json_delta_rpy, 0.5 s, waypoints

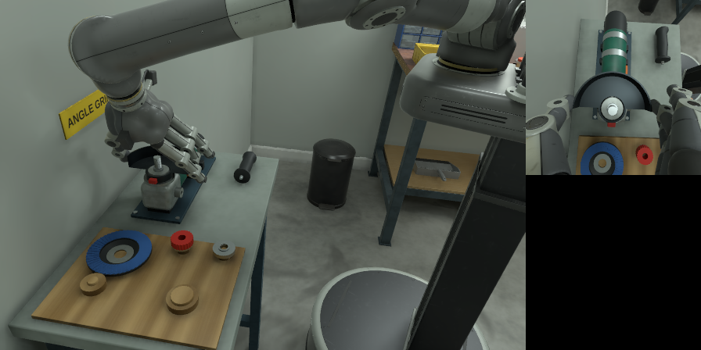R 554 471 127, 16 -43 -89, -94 -35 0, 126, tips 0 -77 176, 30 98 176, 0 72 178, -30 95 176. Camera 53 947 512, 40 -74 -53, -87 -50 4

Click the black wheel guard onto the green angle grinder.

{"arm": {"position": {"x": -0.3, "y": 0.4, "z": 3.2}, "grip": 0.93, "thumb": {"thumb_x": 0.0, "thumb_y": -6.1, "thumb_z": -0.1}, "index": {"index_x": 0.0, "index_y": 20.7, "index_z": -13.4}, "middle": {"middle_x": 0.0, "middle_y": 8.2, "middle_z": -0.1}, "ring": {"ring_x": 0.0, "ring_y": 20.7, "ring_z": -12.4}}}
